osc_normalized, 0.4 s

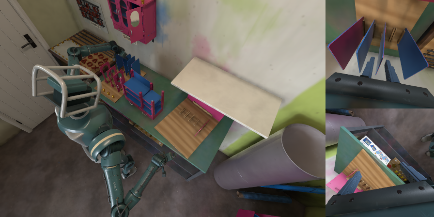R 305 -420 169, 42 0 -91, -85 34 -39, 110. L 570 534 236, 42 13 -90, -26 97 2, 30. Base. Camera 102 -559 1234, 34 38 -86, 78 -63 3

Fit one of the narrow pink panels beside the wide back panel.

[0.000, 0.000, 0.000, 0.000, 0.000, 0.000, -1.00, 0.029, 0.010, -0.052, 0.000, 0.000, 0.000, 0.46, 0.000, 0.000, 0.000]
